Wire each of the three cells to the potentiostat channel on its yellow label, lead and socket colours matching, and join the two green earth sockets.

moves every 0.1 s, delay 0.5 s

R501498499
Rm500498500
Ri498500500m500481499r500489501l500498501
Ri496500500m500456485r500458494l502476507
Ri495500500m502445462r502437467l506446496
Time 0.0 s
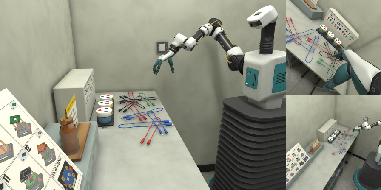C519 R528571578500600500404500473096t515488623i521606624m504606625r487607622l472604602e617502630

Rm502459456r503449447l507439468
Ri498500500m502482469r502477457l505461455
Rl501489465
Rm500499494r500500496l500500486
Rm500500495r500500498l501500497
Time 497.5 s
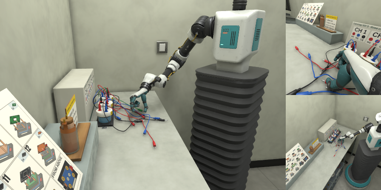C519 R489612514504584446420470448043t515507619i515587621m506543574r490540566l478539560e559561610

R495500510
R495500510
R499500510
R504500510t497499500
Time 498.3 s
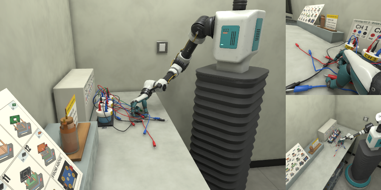C519 R488620516504583445421469448042t517507619i515587621m506543574r490540566l478539560e559562609

R519500506t498496500
R517500505501500499500
R512501502503500496500t498495500
R506502499505500493500t498495500
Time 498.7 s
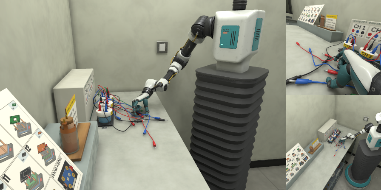C519 R491620520504583445421469448041t515509619i515587621m506543574r490540566l478539560e560559613

R501502497505500492500t498494500
R499503497505500492500t499494500
R496503496505500493500
R494504495506500493500
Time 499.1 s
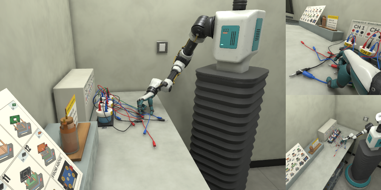C519 R499620524505584446420470447041t515509619i515587621m506543574r490540566l478539560e565556617

R491504493506500492500
R489504492505500492500t498499500
R486502492504500494500t498502500
R485501492503500496500t498504500
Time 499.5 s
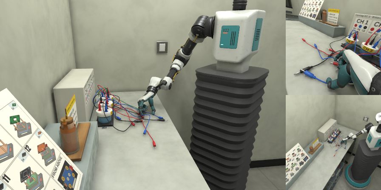C519 R500621523513586450418481446043t514507619i515587621m506543574r490540566l478539560e562555617

R490500494502500498500t498505500
Rt498505500
R500499499t499504500
Rt499504499
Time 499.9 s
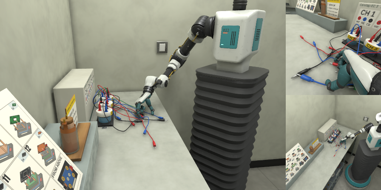C519 R497622522523587457417495445048t515502619i515587621m506543574r490540566l478539560e555556614

Ri500501499
R499500498
R496500495t501499501
R493501492499500500500t501498501i500501500
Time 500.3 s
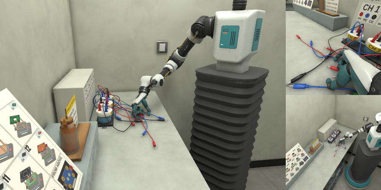C519 R493622520527588460417500445044t514506619i515586621m506543574r490540566l478539560e552558611

R491501495
R491500502t499499500
R492500506t498499500
R493500506
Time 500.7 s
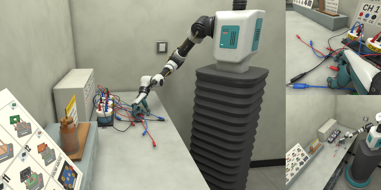C519 R492623520527588460417500445040t514509618i515587620m506543574r490540566l478539560e552559610

R499500504
R506500502t497500501
R510500501i500500501
R510501500t498501498i500497496
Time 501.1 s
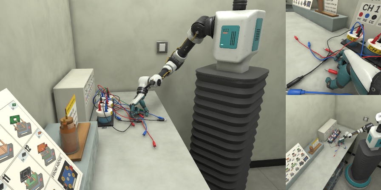C519 R489623519527587459417500445043t517507619i515587620m506543574r490540566l478539560e550559609

R507502499t499504499i500494500
R504504498t500513499i501485499m500500497r500500498l501501498
R503505497t502524495i503476495r500500497
R502506497t502534489i504467487m500500497l501500497
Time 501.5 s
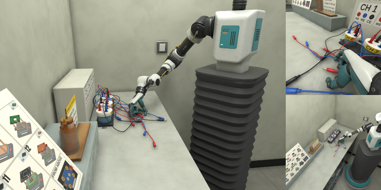C519 R488623521527587459417500445043t516508619i515587620m506543574r490540566l478539560e549557611

R502507497t501528490i503476489m500500497r500500497l501500497
R502506496t501515492i502488492l500500498
R502505498t500504496i501497496m500500499r500500499l500501500
R502505498t499508494i502491495m500500504r500500504l500500504
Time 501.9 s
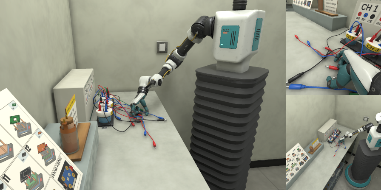C519 R491623521527587459417500445035t516512618i515581619m506543574r490540565l479539559e550557611

R501504498t501521487i504482489m500500502r500500502l500500502
Rt503529480i506475483m500501499r500501499l500500499
Rt504531477i506473479m500500497r500500497
Rm500500497r500500497l501501498
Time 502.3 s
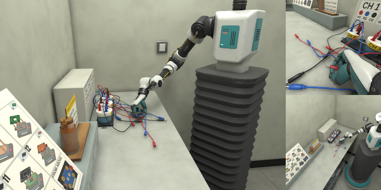C519 R492625520527587459417499445000t519537610i518558611m506543569r490540562l479539555e552560609

Rm500500497r500500497l501501498
Rm500500497l500501498
Rm500500497r500500497l500500498
hold
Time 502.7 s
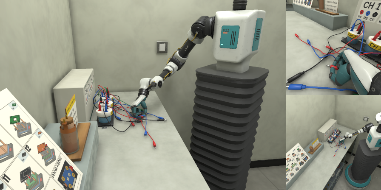C519 R492626520526587459417499445000t519538608i518558609m506543571r490541563l479540557e553560609

R501501499m500501497r500501498l500501498
R501496499
R501488499
R500472499t503528479i506473481m500501499r499501498l500500499
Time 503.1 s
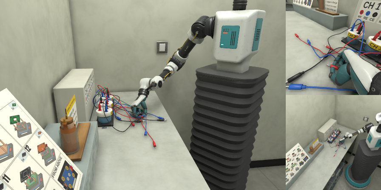C519 R492626520526587459417499445000t519539608i518558610m506544566r490541560l479541554e553560609

R499458498501499500500t502525483i505477484m500501498l500500498
R498451495506498501500t501520487i504480488r500501498l500501498
R495452491510500501500t502521486i504480487r500501499
R487456487509509497500t503524484i505478485
R480464485504519492500t503526481i505476482m500500501l500499501
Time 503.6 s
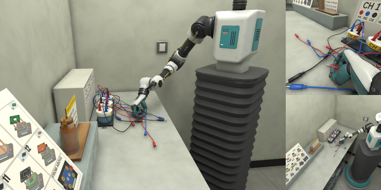C519 R492623520527587459417499445000t519539609i518558610m506545563r490542557l478542552e550556612

R479472486498525489500t504528479i506474481
R481479487494526488500t505530476i507472478
R482483488492525487500
R483486489491525487500t504527479i506474480l501500500
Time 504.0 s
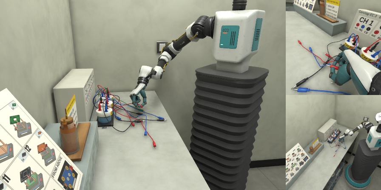C519 R490604519526591467416504445000t518539609i518558610m506546561r490543555l478543550e534539616

R483488489491524487500t503524483i505477484
R483489489490524486500t502520487i504480488m500500499r500501499l500501499
R483489488489524486500t501517489i503483490
R484490489489523486500
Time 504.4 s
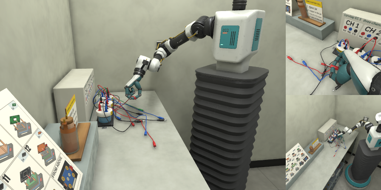C519 R482594514527586457405516472000t518539609i518558610m506546562r490543555l478542551e531540613

R484491488489522486500t502518489m500500501r500500501l501499500
R483492488490522485500
R483493488490523484500
R483493489490522484500
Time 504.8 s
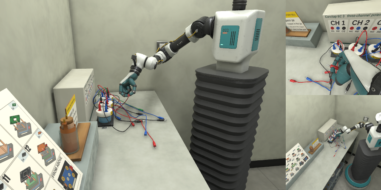C519 R474587508523572435407536506000t518539609i518558610m506546562r490543555l478542550e531549606

R483494489489522484500
R482495489489522484500
R481496489490522484500
R481497489491522484500
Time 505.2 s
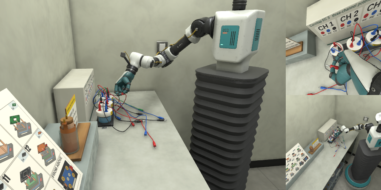C519 R467584504514558420420554525000t518539610i520558611m506546562r490543555l478542550e530554600

R481499489491522483500
R480501490491522483500
R478504491491522483500
R477508492492521484500
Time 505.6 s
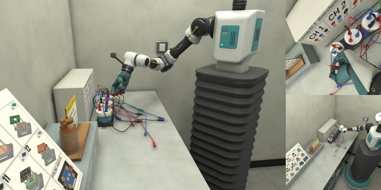C519 R459582499499543410446575537000t518539610i520558611m506546562r490544556l478542550e529559590

R474513494495514490500
R472517495498507496500
R478514496500502499500t502519487i502482488l500500501
R487508497t502519488i502482489
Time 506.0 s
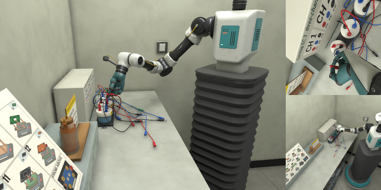C519 R449581495479533408478590538000t518539610i520558611m506546562r490544556l478542550e527563579

R495502499t502518489i502483490
R498501501t503521487i504481488
R499501502t504523484i505479485
Rt504525482i505477483
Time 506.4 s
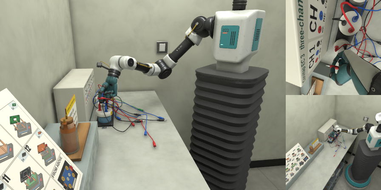C519 R438587493465531411500595533000t518539610i520558611m506546562r490544556l478542550e523564567

Rt504527479i506475481
Rt505529477i507473479
Rt505530476i507472478
hold
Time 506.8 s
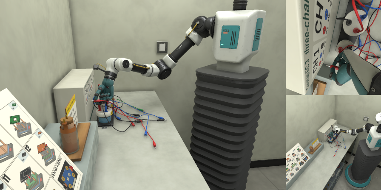C519 R434588491464531412501594533000t517539609i518558611m506546562r490544556l478542551e522563562

hold
hold
hold
hold
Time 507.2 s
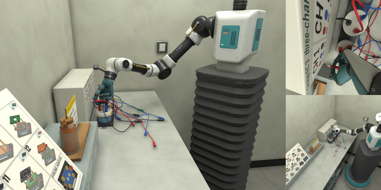C519 R434588491464531412502594533000t517539609i518558611m506546562r490544556l478542551e522563562

hold
hold
hold
hold
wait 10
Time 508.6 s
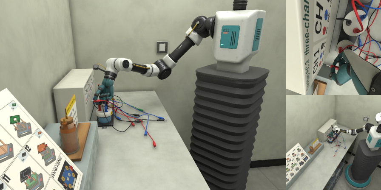C519 R434588491464531412502594533000t517540609i518559611m506546562r490544556l478542551e522563562

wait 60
R497500502
R495499503500499500500
R494498504
R493497505500499500500
R494497505
R495497504501499500500
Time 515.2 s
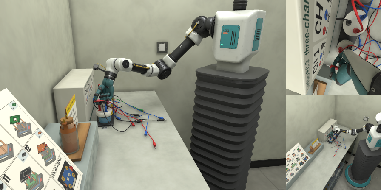C519 R434588491464531412502594533000t517540609i518559611m506546562r490544556l478542551e522563562

R497496502
R498496500t504526480i506474481
R498496499t503522484i505478485m500500498r500501498l500501499
R497497499t502518488i504482489
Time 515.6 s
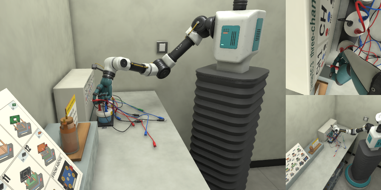C519 R431588492464532412504594533000t517540609i518559611m506546562r490544556l478542551e520561562

R496498499t502518489m500500499r500500499
R497498499m500500501r500499500
R497497500t503520487i504480488r500499501l501499501
Rt504522484i505478485
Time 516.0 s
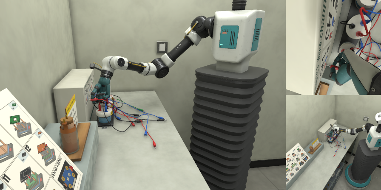C519 R429588493465532412503594533000t517540609i518559611m506546562r490544556l478542551e519561561

Rt505525482i505476483
Rt506527480i506474481
Rt507529476i507472477
hold
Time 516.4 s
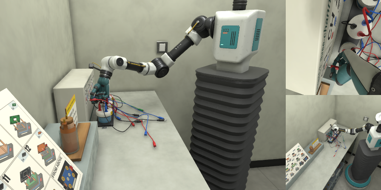C519 R429587493465532412503594533000t516539609i518559611m506546562r490543555l478542550e518560559

R498498499
R498499498
hold
R498500497500500500500
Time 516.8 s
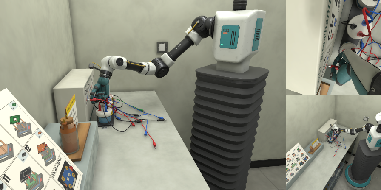C519 R429587493465532412503594533000t516540609i518559611m506546562r490543556l478542551e518560560

R498500497
hold
hold
hold
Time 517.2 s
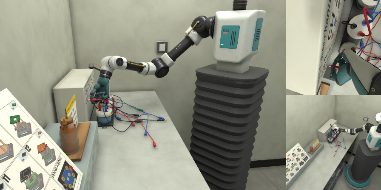C519 R429587493465532412503594533000t516540609i518559610m506546562r490543556l478542551e518560559

hold
R499499499
R499498500
R499497501
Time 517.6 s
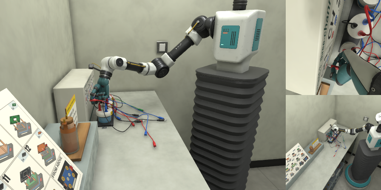C519 R429588492465532412503594533000t516540609i518559610m506546562r490543556l478542551e518560559

R498496502
R498495502
R498494503
R498494503
hold
R498496500
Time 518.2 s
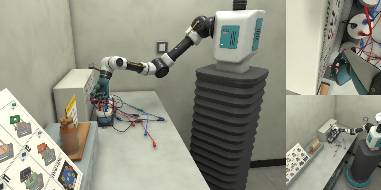C519 R429588492465532412504594533000t516540609i518559610m506546562r490543556l478542551e518560559

hold
hold
R498496499500502501500
R498495498500504501500
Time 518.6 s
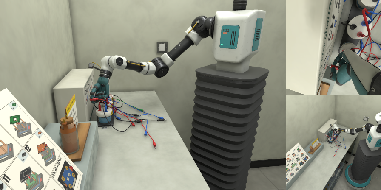C519 R428587493465533412504594533000t516540609i518559610m506546562r490543556l478542551e518559560

R499494497500504502500
R498494497499503502500
R497496498500502501500
R495497498
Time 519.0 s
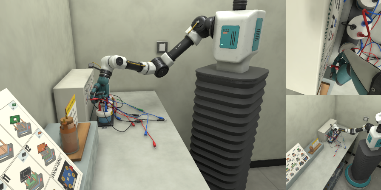C519 R428587493465533412504594533000t516540609i518559610m506546562r490543556l478542551e518559560

hold
R495496499
hold
hold
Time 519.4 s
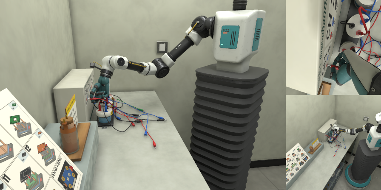C519 R428586493461532414505594533000t516540609i518559610m506546562r490543556l478542551e519561559

hold
R497497499
R498497499t508528478i507471479
hold
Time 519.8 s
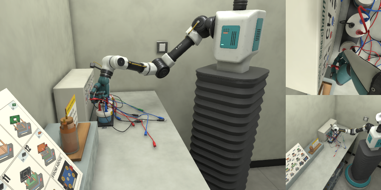C519 R428586493460532414505594533000t516541608i518560610m506546562r490543556l478542551e519560559

R498498498
R497499497
R497499497
R496499497
R495499498
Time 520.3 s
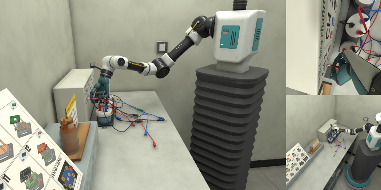C519 R428586492460532414505594533000t516541608i518560610m506546562r490543556l478542551e519561559

hold
R495498498
hold
hold
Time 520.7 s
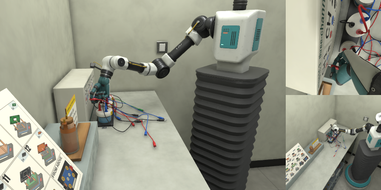C519 R428586492460532414505594533000t516541608i518560610m506546562r490543556l478542551e519561558

R497498499
R498498499
R498498499
R498497500
